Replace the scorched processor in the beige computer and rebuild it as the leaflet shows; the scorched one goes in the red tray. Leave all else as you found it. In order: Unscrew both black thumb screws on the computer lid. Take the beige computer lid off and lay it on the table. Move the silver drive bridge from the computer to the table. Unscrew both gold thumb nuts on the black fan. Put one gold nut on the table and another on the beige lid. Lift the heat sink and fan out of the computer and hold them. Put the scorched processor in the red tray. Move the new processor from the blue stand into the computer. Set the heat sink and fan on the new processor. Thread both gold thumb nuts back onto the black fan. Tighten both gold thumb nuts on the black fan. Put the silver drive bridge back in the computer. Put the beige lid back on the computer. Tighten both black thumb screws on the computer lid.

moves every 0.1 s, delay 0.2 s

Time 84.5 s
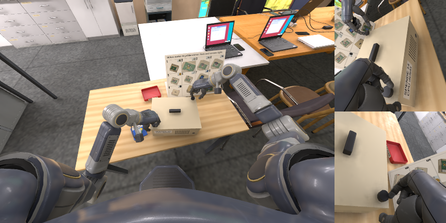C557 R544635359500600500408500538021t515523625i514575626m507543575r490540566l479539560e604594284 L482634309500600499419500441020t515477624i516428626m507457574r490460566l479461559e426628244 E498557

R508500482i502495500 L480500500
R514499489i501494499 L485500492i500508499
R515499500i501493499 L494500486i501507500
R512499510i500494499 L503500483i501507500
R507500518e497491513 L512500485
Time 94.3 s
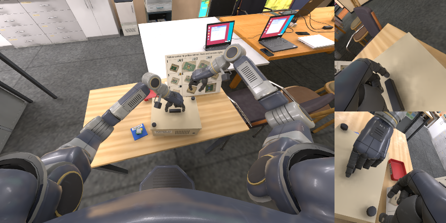C557 R541616359500600500402500518019t515523625i515571626m507543574r490540566l479539560e603583292 L512635335500600500400500497056t515502624i515405626m507457574r490460566l479461559e430607291 E498557

Lt500499500i500499500
L499499499t501494500i501506500m500500499r500500499l500500499
Lt501484500i501516500m500500497r500500497l500500498
Lt502474498i502526498l501500497
Lm500500497r500500497
Lt501474496i502527496m500500497r500500497l501499497
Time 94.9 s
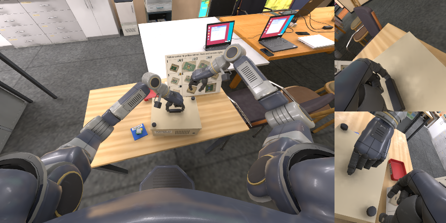C557 R541616358500600500402500518019t515523625i515571626m507543574r490540566l479539560e603583292 L512635335500600500400500497041t515491625i515414626m507456572r490460563l479461558e430607291 E498557

Lm500500497
L499498499m500500497r500500497l500500498
L499497499m500500497r500499497l500500498
L499495499
L499493499m500500497r500499497l500499498
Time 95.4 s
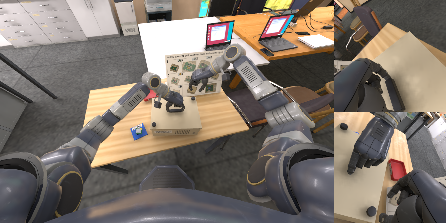C557 R541616358500600500402500518019t515523625i515571626m507543574r490540566l479539560e603583292 L512635335500600500400500497041t515491624i515414626m507456567r490460559l479460554e430607291 E498557

L500491499
L500491498
L499492498m500499498r500499499l500499499
L499495499
hold
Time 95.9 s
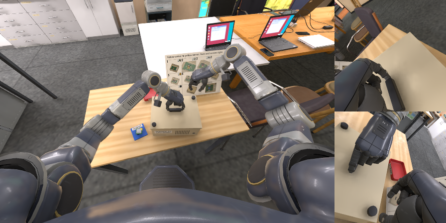C557 R541616358500600500402500518019t515523625i515571626m507543574r490540566l479539560e603583292 L512632335500600500400500498041t515491624i515414626m507456564r490459557l478459552e430606292 E498557

Lr499499499
hold
hold
L496490499
L492481500
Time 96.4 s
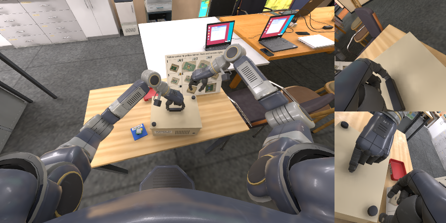C557 R541616358500600500402500518019t515523625i515571626m507543574r490540566l479539560e603583292 L512632335500600500400500497041t515491624i515414626m507455563r490457556l478459551e430606292 E498557

L478483503500498500500
L462492506500495500500
L452498508500494500500e475504485
L451498508500495500500e476502485
L452498508500495500500e479502485
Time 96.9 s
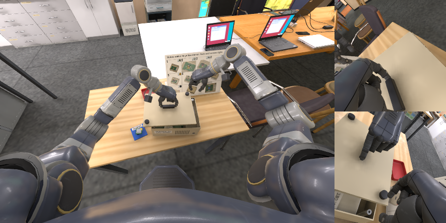C557 R541616358500600500402500518019t515523625i515571626m507543574r490540566l479539560e603583292 L497627338500600500400500491041t515491624i515414626m507455563r490457556l478459551e422606288 E498557

R500500498 L453498508500495500500e481502486
L453499507500495500500e483500487
L453498508500495501500e484499488
L453498508500495501500e485497490
L453498508500495500500e485496491
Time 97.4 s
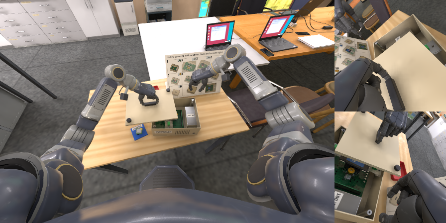C557 R541617358500600500402500518019t515523625i515571626m507543574r490540566l479539560e604583291 L471627343500600500402500482041t515491624i515414626m507455563r490457556l478459551e412607279 E498557

L453498508500494500500e486495492
L453498508500494500500e487494494
L453498508500495500500
L454500508500495501500
L457509507500494501500
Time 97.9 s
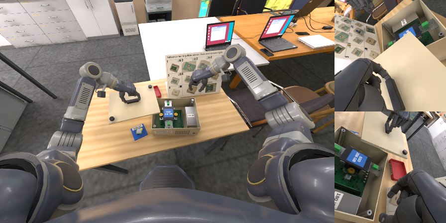C557 R541617358500600500402500518019t515523625i515571626m507543574r490540566l479539560e604583291 L445627348501600500404501471041t515491624i515414626m507455563r490457556l478459551e404605274 E498557

L462520506500494501500
L468530505500494500500
L474536504500495500500
L482540502500496501500e503506494
L491540501e504506496
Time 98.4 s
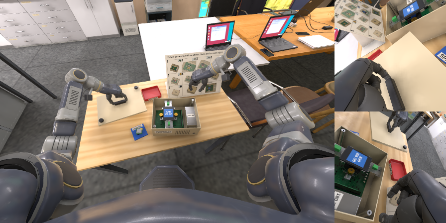C557 R541617358500600500402500518019t515523625i515571626m507543574r490540566l479539560e604583291 L425641351501600499408500461041t515491624i515414626m507455563r490457556l478459551e403607270 E498557

L498533499t503473496e506506498
L501523499e505504500
L501515499
L500512499
L500507499
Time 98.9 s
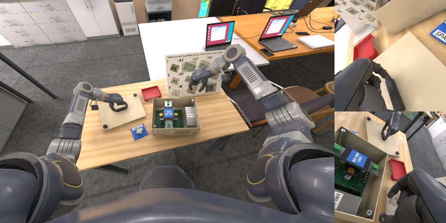C557 R541617358500600500402500518019t515523625i515571626m507543574r490540566l479539560e604583291 L422658352500600499409500460041t516491624i515414626m507455563r490457556l478459551e405610269 E498557

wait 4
L501498499
L502498499
Lt501473496
hold
hold
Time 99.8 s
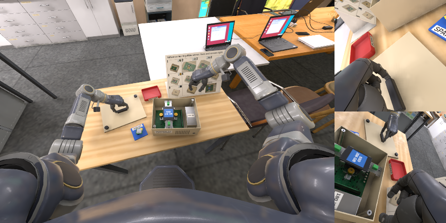C557 R541617358500600500402500518019t515523625i515571626m507543574r490540566l479539560e604583292 L422661352500600500409500460041t516491624i515414626m507455563r490457556l478459551e406610269 E498557

L500500498t500484499i501516499
Lt500497500i500503500
Lt500501500i500499500
L500499499t500503500i500498500
L500497499t500503500i500497500
L500494499t500503500i500497500
R500499499 L500488499t500503500m500500501r500500501
